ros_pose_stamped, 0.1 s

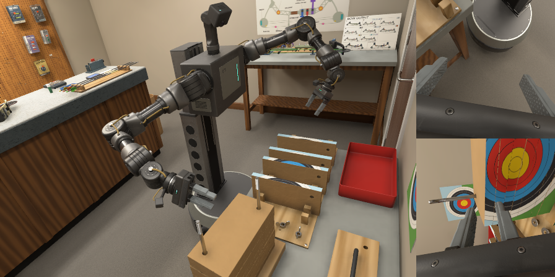R 393 -692 219, 96 9 -28, -25 -22 -94, 30. L 500 217 125, -44 -30 -85, -57 82 0, 110. Base. Camera 760 -1162 785, -51 70 -50, 85 51 -14
right_pose: {position: {x: 0.3926, y: -0.6916, z: 0.2192}, orientation: {x: -0.641, y: 0.477, z: -0.445, w: 0.403}}
right_gripper: {position: 0.0297}
left_pose: {position: {x: 0.5000, y: 0.2165, z: 0.1251}, orientation: {x: 0.285, y: -0.918, z: 0.082, w: 0.265}}
left_gripper: {position: 0.1100}
base: {forward: 0.0000, left: 0.0000, turn_left: 0.000}

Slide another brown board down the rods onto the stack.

right_pose: {position: {x: 0.4165, y: -0.6236, z: 0.2131}, orientation: {x: -0.746, y: 0.413, z: -0.387, w: 0.350}}
left_pose: {position: {x: 0.5005, y: 0.2164, z: 0.1247}, orientation: {x: 0.285, y: -0.918, z: 0.082, w: 0.265}}
base: {forward: 0.0000, left: 0.0001, turn_left: 0.000}
